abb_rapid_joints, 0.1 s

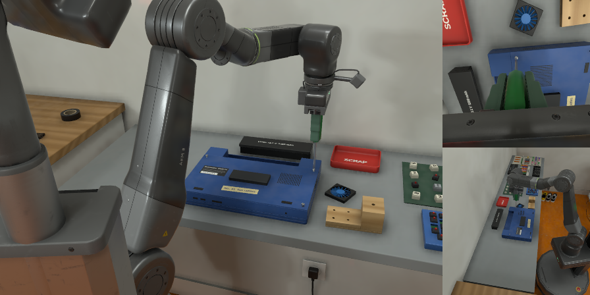R joints 40 33 65 0 82 70, 437 -396 971, 0 0 -100, -94 33 0, 24. Torso joints 326. Base. Camera -486 -192 1438, 88 3 -47, 0 -100 -5
MoveAbsJ [39.5,32.9,65.0,-0.1,82.2,69.8], vmax, fine, tool0;
g_MoveTo 23.9;
Set_torso [325.7];
Set_base [0.0,0.0,0.0];

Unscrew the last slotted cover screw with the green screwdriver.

MoveAbsJ [39.6,33.0,65.3,-0.1,81.8,69.6], vmax, fine, tool0;
g_MoveTo 0.0;
Set_base [0.1,0.2,0.0];
